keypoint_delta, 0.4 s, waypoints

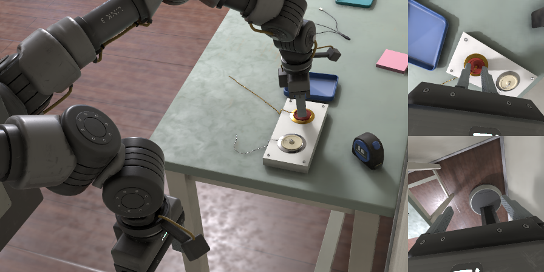R -132 711 482, 0 100 0, -42 0 -91, 110. L 144 931 1086, 9 100 -1, -8 0 -100, 24. Camera 982, -7 68 73, 100 10 0

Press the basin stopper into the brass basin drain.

R500500500 L500507499499501501500500501
